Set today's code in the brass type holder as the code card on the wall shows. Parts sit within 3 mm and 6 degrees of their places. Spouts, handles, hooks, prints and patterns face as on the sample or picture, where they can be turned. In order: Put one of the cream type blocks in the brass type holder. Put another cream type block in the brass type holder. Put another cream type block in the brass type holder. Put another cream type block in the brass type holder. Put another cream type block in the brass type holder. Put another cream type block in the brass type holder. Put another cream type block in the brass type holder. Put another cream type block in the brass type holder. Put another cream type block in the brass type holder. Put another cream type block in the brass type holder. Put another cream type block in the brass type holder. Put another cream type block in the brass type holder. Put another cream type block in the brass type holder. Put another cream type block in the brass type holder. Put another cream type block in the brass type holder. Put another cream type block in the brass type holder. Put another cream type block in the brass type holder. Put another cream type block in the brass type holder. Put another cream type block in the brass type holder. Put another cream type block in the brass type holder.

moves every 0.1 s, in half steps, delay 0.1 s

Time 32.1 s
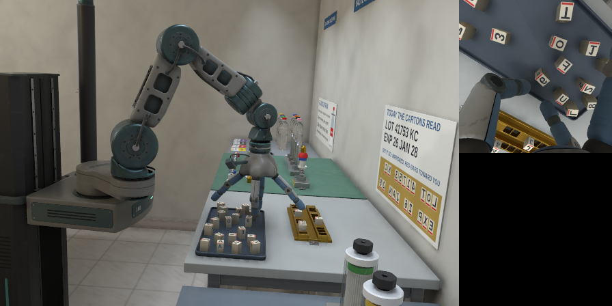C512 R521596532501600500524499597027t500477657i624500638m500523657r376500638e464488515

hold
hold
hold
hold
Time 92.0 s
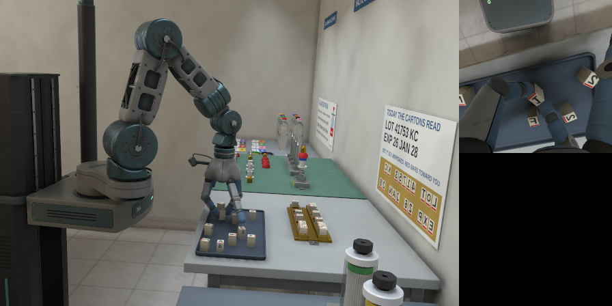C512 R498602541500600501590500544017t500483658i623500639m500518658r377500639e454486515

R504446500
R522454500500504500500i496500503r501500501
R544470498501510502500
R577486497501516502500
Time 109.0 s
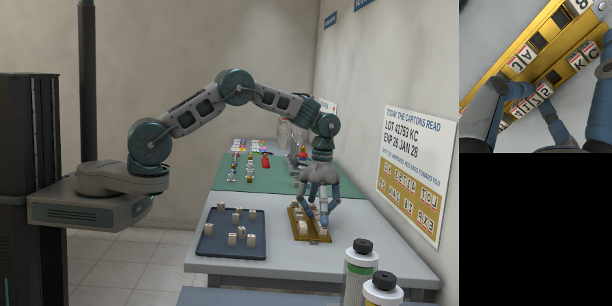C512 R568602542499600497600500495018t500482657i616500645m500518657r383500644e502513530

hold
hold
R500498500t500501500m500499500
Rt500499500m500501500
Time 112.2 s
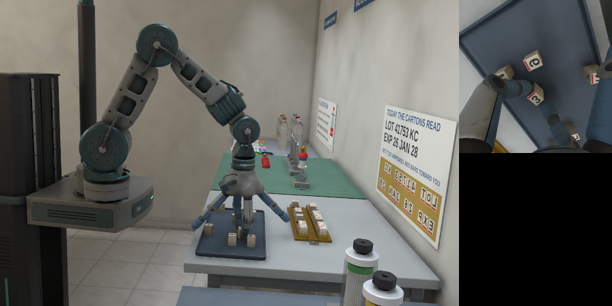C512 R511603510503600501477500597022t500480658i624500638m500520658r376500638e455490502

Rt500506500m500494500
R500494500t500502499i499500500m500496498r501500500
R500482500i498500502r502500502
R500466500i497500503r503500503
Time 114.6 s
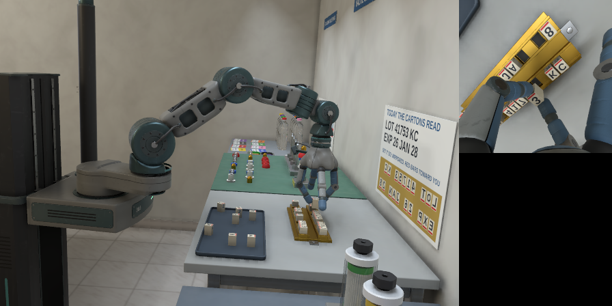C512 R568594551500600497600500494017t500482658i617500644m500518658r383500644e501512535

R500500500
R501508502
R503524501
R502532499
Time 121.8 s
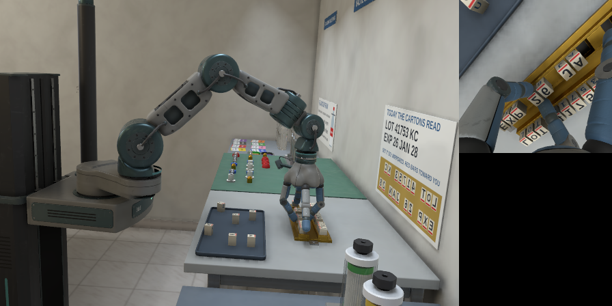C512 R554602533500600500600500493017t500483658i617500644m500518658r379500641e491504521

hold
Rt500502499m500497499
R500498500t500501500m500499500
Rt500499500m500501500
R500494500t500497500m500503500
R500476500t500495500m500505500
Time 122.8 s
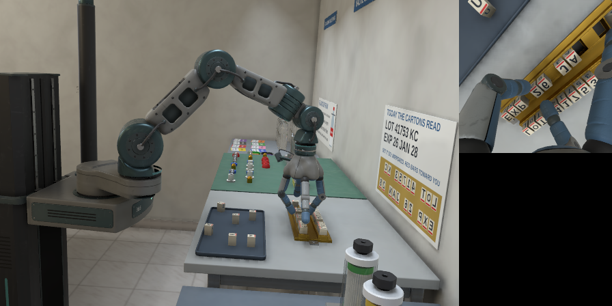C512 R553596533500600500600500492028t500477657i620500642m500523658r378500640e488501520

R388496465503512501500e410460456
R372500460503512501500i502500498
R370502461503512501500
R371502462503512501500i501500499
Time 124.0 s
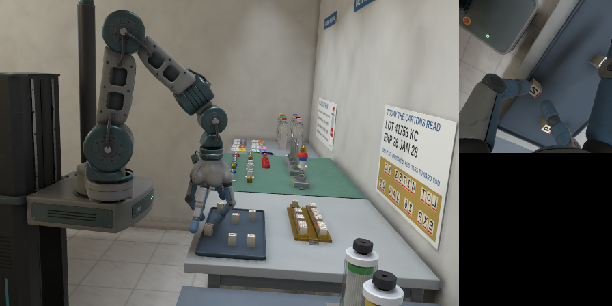C512 R490598514501600503596500472027t500477658i624500638m500523657r376500639e436484501

hold
hold
R500512500500498500500
R500524500500496500500
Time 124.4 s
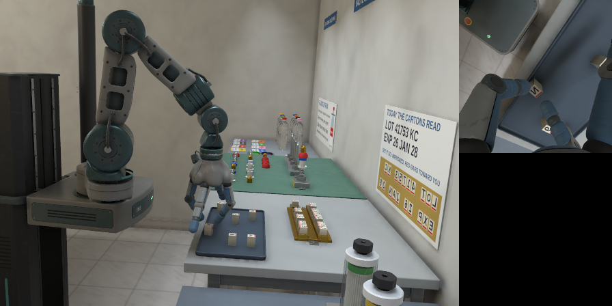C512 R489598513501600503596500472027t500477658i624500638m500523657r376500639e436484501

R501528502500496500500e518508500
R501522502t500506500m500495500e513510498
R499514498
Rt500506500m500495500
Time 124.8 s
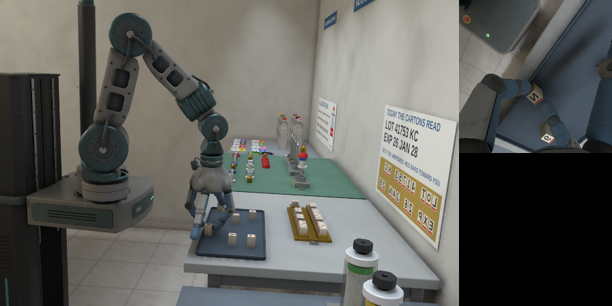C512 R489603514501600503597500474026t500478658i624500638m500522657r376500639e440486501

Rt500506500m500495500
R498498501t500502499m500498499
R500490500t500502498i498500502m500497498r501500501
R500476500i497500503r502500502
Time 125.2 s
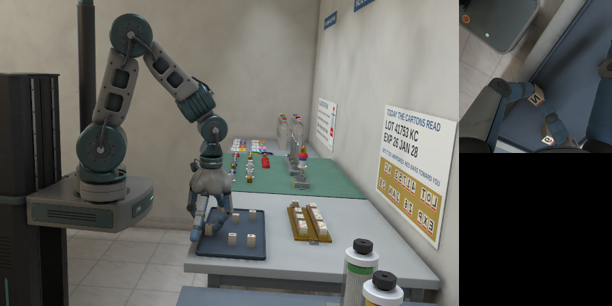C512 R490603514501600503597500474017t500483659i624500638m500519658r376500639e440486501

R500458500r503500502
R501446502500496500500i498500502r502500502
R513452509500480500500r502500502
R530468519500460500500i499500501r504500503
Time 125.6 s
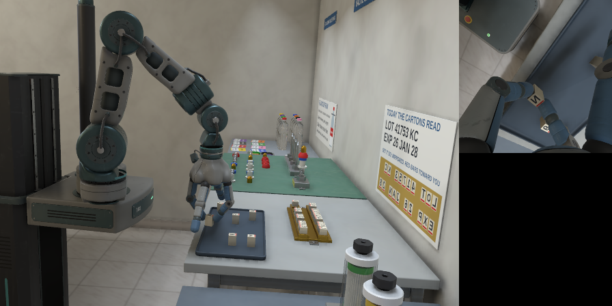C512 R490595514501600503597500475017t500483657i621500641m500519657r379500641e434484500

R550486533498432501500r502500502
R564498542498410501500
R571502547500400500500r502500501
R572500549500396500500r500500499
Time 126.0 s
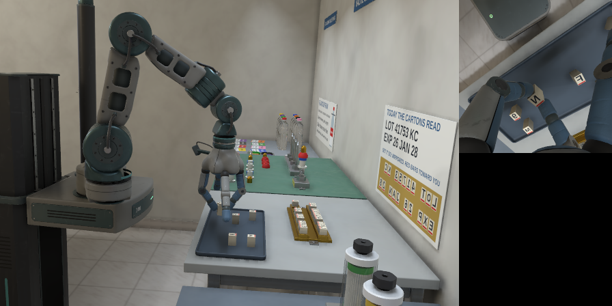C512 R499591520499600503598500521017t500483657i620500642m500519657r381500643e442485503

R572500549500396500500
R572502549500396500500r501500501
R573502546501396497500
R571500547501396497500
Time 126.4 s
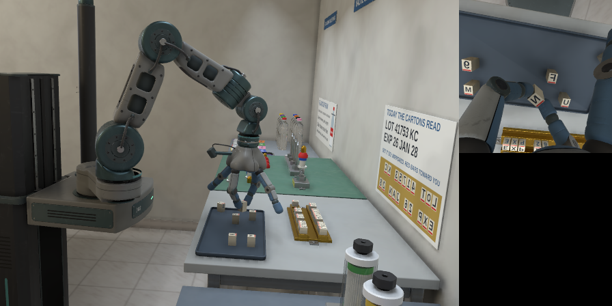C512 R512591528497600502565501576017t500483657i620500642m500519657r382500643e458489510

R571500547499398498500e560532534
R571502547499398498500e559530537
R570504545499396498500e558530540
R572504549500396500500e557532541
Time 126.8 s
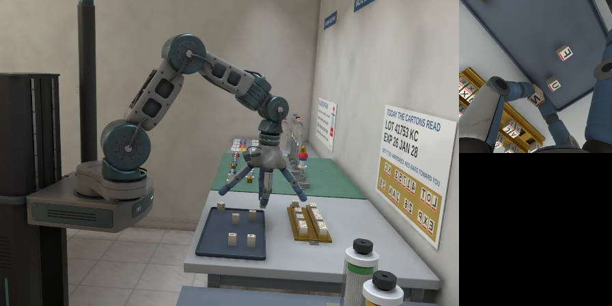C512 R529592539496600499485500599017t500483657i620500642m500519657r384500645e471494517

R572504549500396500500
R571504547501396497500
R571506547501396497500
R567506544501402497500
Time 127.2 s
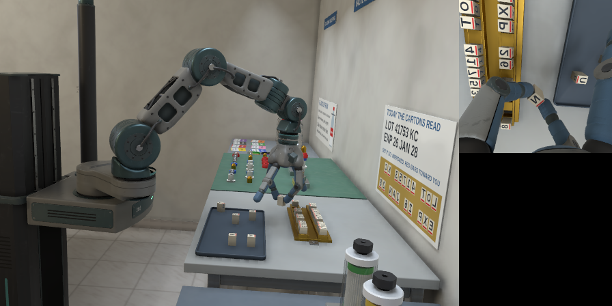C512 R544592549497600497421499561017t500483657i620500642m500519657r384500645e483502526

R551508535499424498500
R533508521499450498500
R514504511501476497500
hold
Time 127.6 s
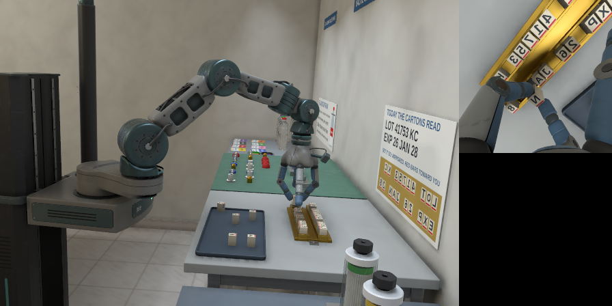C512 R555594556499600496401499513017t500483657i620500642m500519657r384500645e492508533

hold
hold
hold
R502516499500498500500
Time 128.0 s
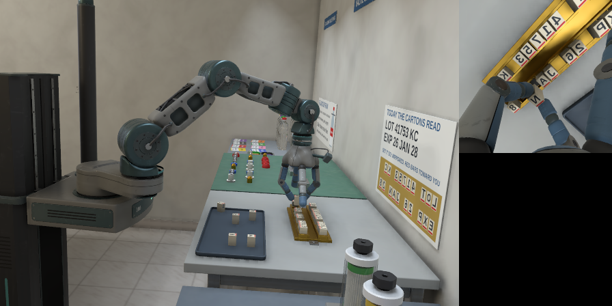C512 R556594557500600497400500506017t500483657i620500642m500519657r384500645e492508533

R502532499499494503500
R500536500
R500528500
R499520498
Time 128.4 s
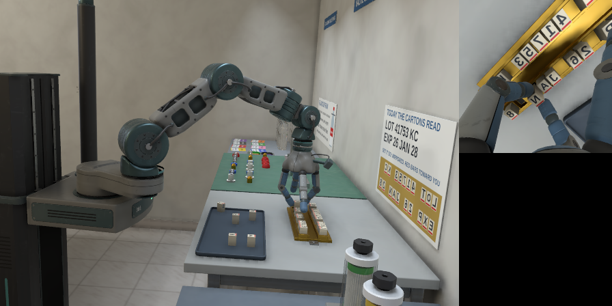C512 R556599557499600497400499504017t500483657i620500642m500519657r384500645e494510534

R499516498
R500510500
R500502500
hold
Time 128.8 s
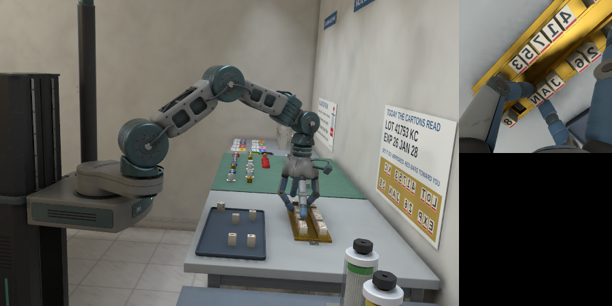C512 R556603557499600497400499504017t500483657i620500642m500519657r384500645e494511534

hold
Rt500501500m500498500
R500498500t500499500m500500501
Rt500498500m500502500
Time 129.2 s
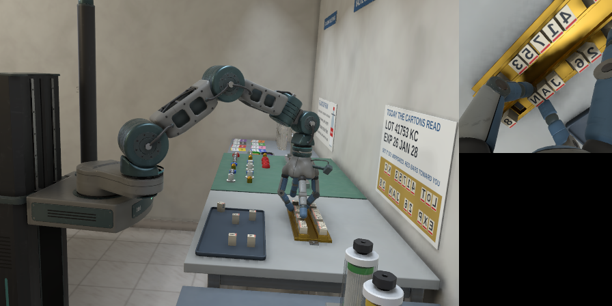C512 R556603557499600497400499504018t500482658i620500642m500519658r384500645e494511534

R500494500t500496500m500504500
R500478500
R496460500t500497500i501500499m500502500r498500498
R479462502502508499500i502500498r495500496
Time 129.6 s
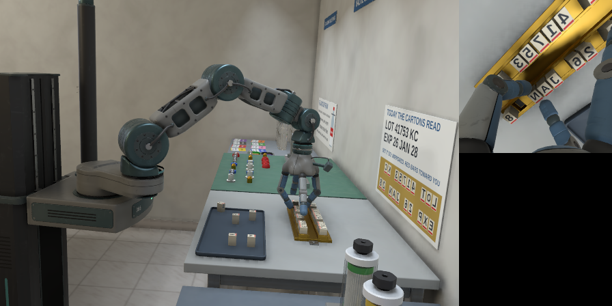C512 R556600557499600497400499504025t500479658i620500642m500522658r384500645e494510534

R454474503502516499500i503500497r494500495
R423486503502528499500r495500496e441464476
R397494505503536501500i502500498r497500497e429464471
R383500508504542500500r498500498
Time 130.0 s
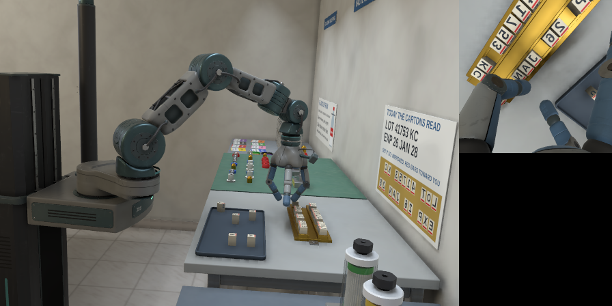C512 R547595558500600498401500515026t500477658i623500639m500522658r378500640e486504531

R383502508504542500500
R383502508504542500500
R383504508503542501500
R382506506503542501500
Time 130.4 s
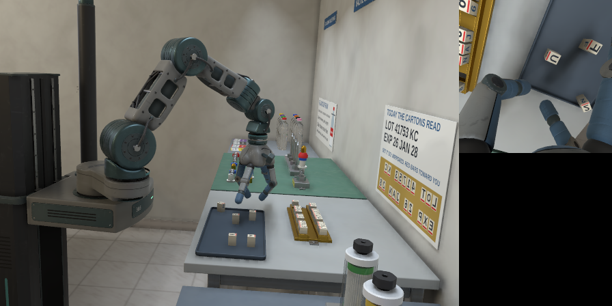C512 R520595560501600501412501548026t500477658i624500638m500522658r376500639e469495525

R387508508502538499500
R413510506502530499500
R445512503503520501500
R476508501
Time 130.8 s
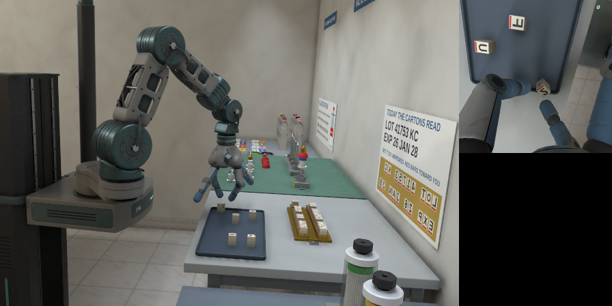C512 R499597561503600502427501568026t500477658i624500638m500522658r376500639e455489521

hold
R500500500
hold
hold
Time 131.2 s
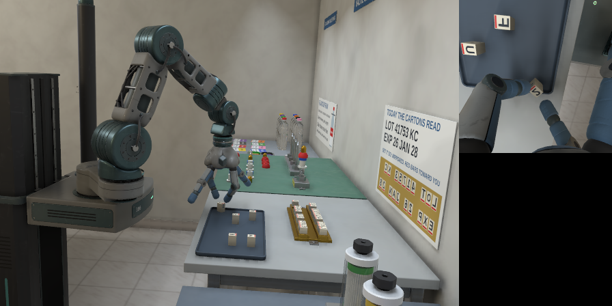C512 R497598561502600503428500570026t500477658i624500638m500522658r376500639e453489520

R500512500
R500522500
R500526500
R500524500t500505500m500494500
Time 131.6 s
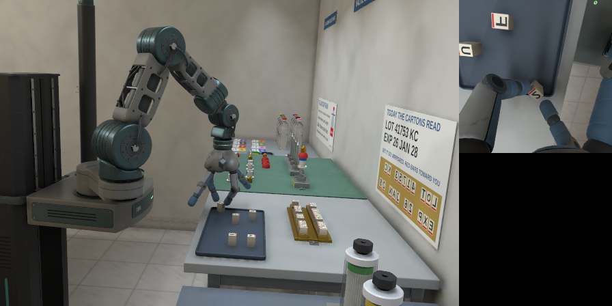C512 R497600561502600503428500570026t500477658i624500638m500522658r376500638e455490521

R500516500
Rt500505500m500494500
Rt500505500
R500498500t500502499i499500501m500496498r501500500
R500490500i497500503r502500502
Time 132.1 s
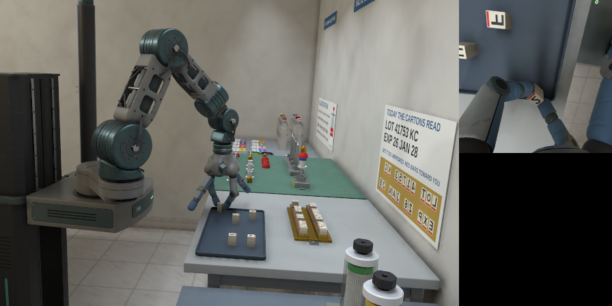C512 R497603561502600503428500570017t500482658i624500638m500518659r376500639e456490523

R500476500i495500504r503500503
R500458500r505500504
R503446501500502500500
R514452502500516500500i498500502r502500502
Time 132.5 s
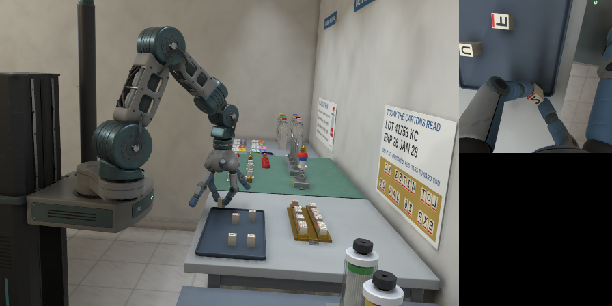C512 R497599561502600503428500570017t500482658i619500642m500518658r379500641e454489521

R531468504498538501500r502500501
R556486505498566501500
R573498508500586500500
R582500507500596500500i501500499m500497499e550526524
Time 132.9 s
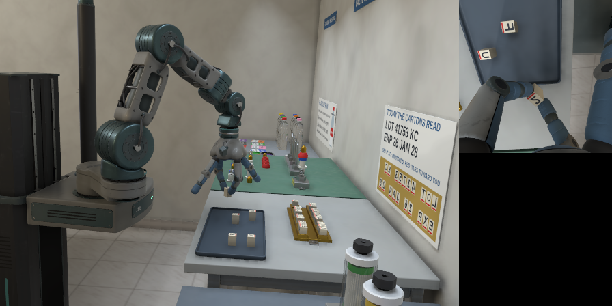C512 R504591562503600501449500586017t500482658i618500644m500518658r383500644e455489521

R583500509500598500500
R582502507499598498500
R582502507499598498500i499500500
R582502507499598498500
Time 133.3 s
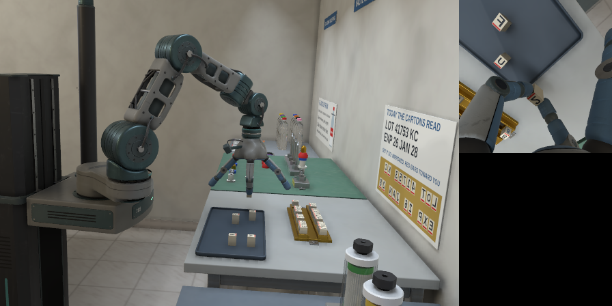C512 R521591563503600499517500599017t500482658i618500643m500518658r383500644e467494527

R585502508501598497500
R583504509501598497500
R582506507499598498500e561540527
R582508507499598498500
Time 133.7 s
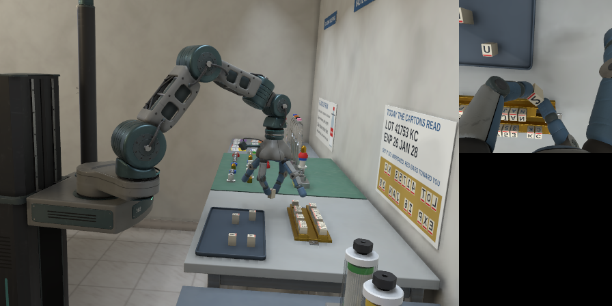C512 R539592565502600497578500563017t500482658i617500643m500518658r383500644e480500533

R579508505501594497500
R561510505502572499500
R538508505502546499500
R517504503501522497500
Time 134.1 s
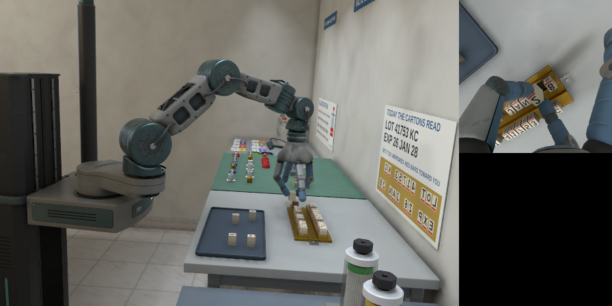C512 R554594566499600497600501503017t500482658i617500643m500518658r383500644e492508538

R504502500
hold
hold
hold
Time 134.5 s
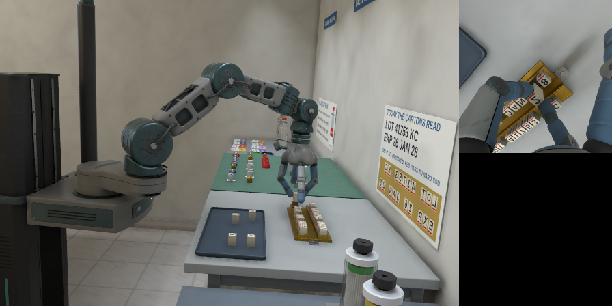C512 R557594566500600497600500493017t500482658i617500643m500518658r383500644e494509539

R500514500
R500528500500498500500
R500532500
R500526500
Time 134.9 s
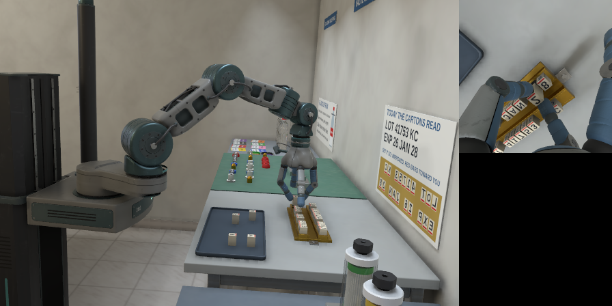C512 R557598567500600497600500494017t500482658i617500643m500518658r383500644e494510539

R500520500
R500516500
R500510500
hold
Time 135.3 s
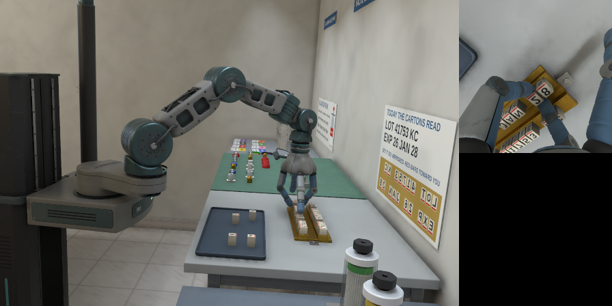C512 R557602567500600497600500494017t500482658i617500643m500518658r383500644e495512540

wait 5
R499500498
hold
hold
hold
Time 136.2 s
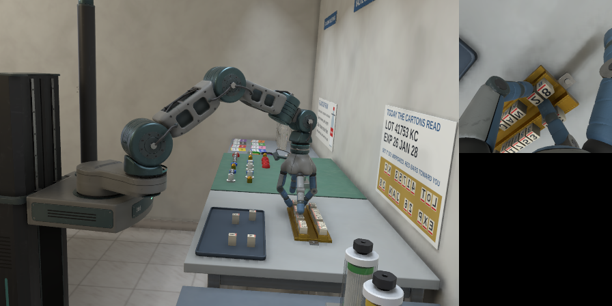C512 R557602566500600497600500494017t500482658i617500643m500518658r383500644e495512540

Rt500501499m500498499
R500498500t500501500m500501500
Rt500498500m500502500
R500494500t500495500m500504500
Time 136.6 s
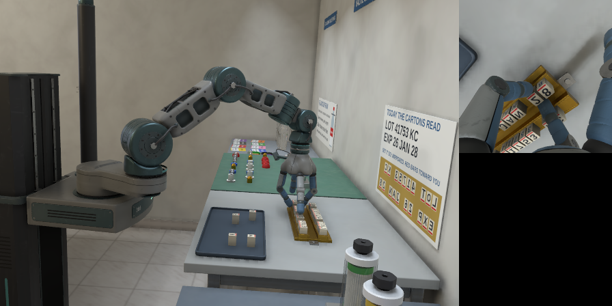C512 R556602566500600497600500494018t500482658i617500643m500518658r383500644e495512540

R500476500t500495500m500504500
R502458499500498500500t500495500i502500498m500505500r498500498
R507450492500486500500t500488500i505500497m500514500r495500496
R514446484500472500500i504500497m500512499r496500497
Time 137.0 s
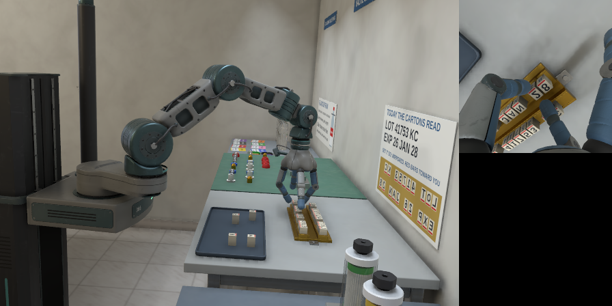C512 R557598566500600497600500495028t500476658i617500643m500523658r383500643e494510539

R527426473503450501500i504500497
R534406465503434501500i503500498r498500498
R539394458503426501500r497500498
R538398460501428502500
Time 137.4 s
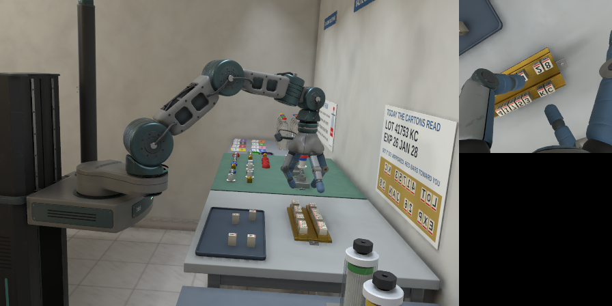C512 R562582561501600499596499528050t500466658i623500639m500534657r379500640e494507536

R529422469501444502500
R518450482501464502500
R508478489500482500500
R503494496
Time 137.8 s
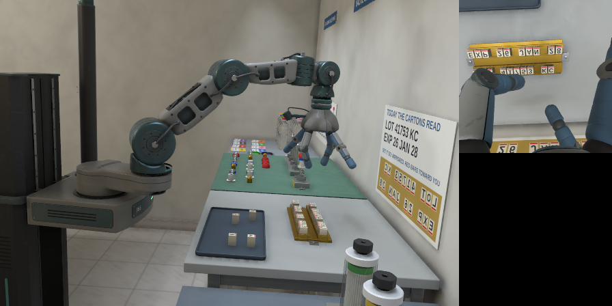C512 R568565554500600500577500564050t500466658i624500638m500535657r376500638e498507535

R500500500
hold
hold
hold
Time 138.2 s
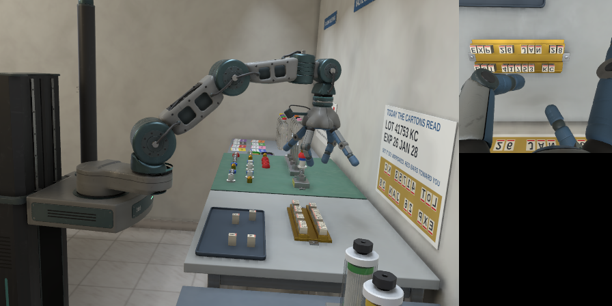C512 R568565554501600500575500566050t500466658i624500638m500535657r376500638e498507535

hold
hold
hold
hold
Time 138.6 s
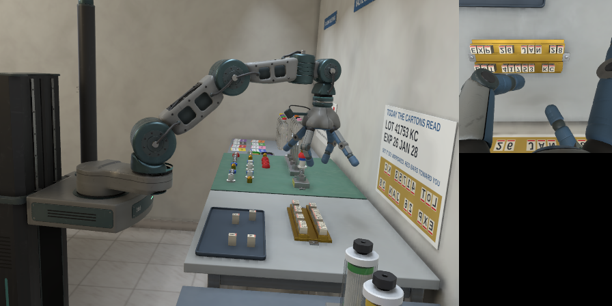C512 R568565554501600500575500566050t500466658i624500638m500535657r376500638e498507535

hold
hold
hold
hold
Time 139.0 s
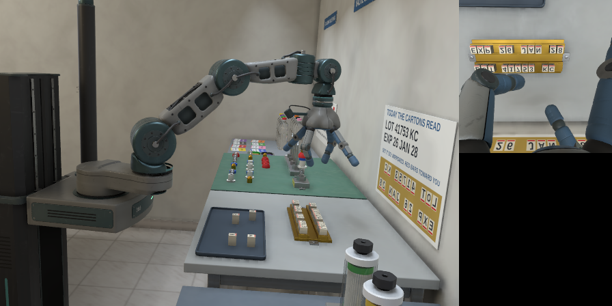C512 R568565554501600500575500566050t500466658i624500638m500535657r376500638e498507535

done
